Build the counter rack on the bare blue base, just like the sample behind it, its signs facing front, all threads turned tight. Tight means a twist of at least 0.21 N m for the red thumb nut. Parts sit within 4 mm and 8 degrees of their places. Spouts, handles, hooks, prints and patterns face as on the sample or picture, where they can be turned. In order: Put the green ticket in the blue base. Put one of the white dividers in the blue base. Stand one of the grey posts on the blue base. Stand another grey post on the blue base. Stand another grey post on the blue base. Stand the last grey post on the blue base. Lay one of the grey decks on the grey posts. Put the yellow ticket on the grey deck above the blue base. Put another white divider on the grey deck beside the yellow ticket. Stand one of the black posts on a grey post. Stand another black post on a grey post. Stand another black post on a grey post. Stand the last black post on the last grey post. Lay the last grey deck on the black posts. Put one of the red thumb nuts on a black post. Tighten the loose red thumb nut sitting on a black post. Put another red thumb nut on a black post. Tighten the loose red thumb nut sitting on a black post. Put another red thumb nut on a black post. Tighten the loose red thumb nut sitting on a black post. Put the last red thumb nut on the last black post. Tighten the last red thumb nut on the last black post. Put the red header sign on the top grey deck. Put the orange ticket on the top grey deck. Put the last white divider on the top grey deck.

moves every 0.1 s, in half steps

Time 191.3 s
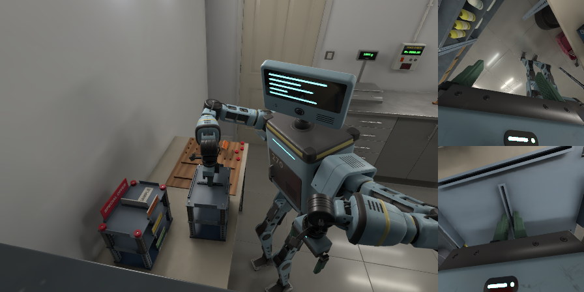C536 R490701446501600500512499599020e491638523 L570683349500600499463501593110e645629333

hold
hold
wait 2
R500492500
R500482502
R500470502
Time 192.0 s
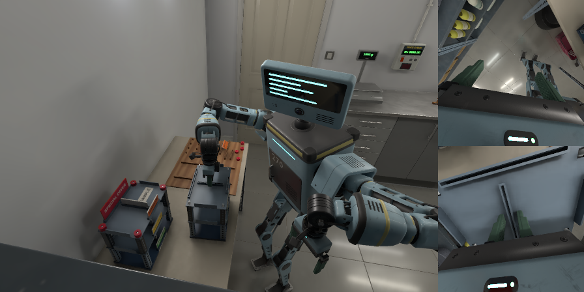C536 R490698447501600500512499599026e491638524 L570683349500600499463501593110e645629333

R500462506500500500513
R494464522500498500500
R489472544500496500500
R483476572500484500500
R480480598500470500500
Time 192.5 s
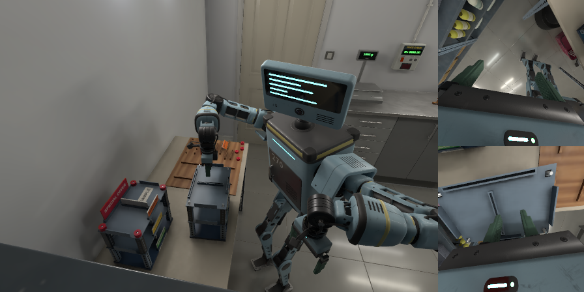C536 R487690459501600500503500600039e492635533 L570683349500600499463501593110e645629333

R476486612500454500500
R478494620500442500500e528516610
R484504622502436500500e536522611
R492514622502434500500e542530605
R500526620502434500500e550538605
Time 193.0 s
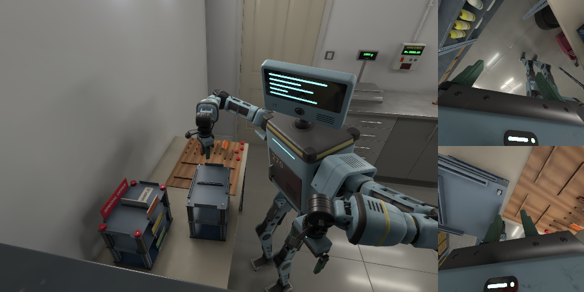C536 R483691492501600500449500586039e501641563 L570683349500600499462501593110e645629333

R506532620500434500500e562538603
R512540618500434500500
R518544616502434500500
R522548612502434500500
R522550610500434500500
